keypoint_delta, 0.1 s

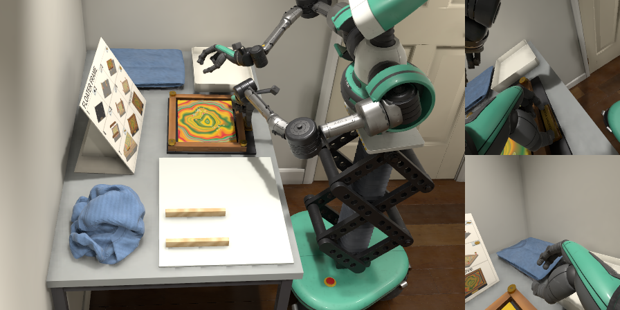R -27 1149 1926, -74 67 -10, -40 -31 87, 31, tips 15 24 124, 24 70 125, 6 70 125, -10 40 66, -21 39 59. L 143 1262 1769, 11 99 1, 7 0 -100, 27, tips 15 -17 124, 15 -76 125, 6 -44 75, -10 -40 66, -22 -39 59. Base. Camera 1300, 4 63 78, 100 -7 0

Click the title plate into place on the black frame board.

R500500500502501496498499504t500500499m500500500r500500500l500500500 L500503500499501505500501496t500500500m500500500r500500499l500500500 B500500500
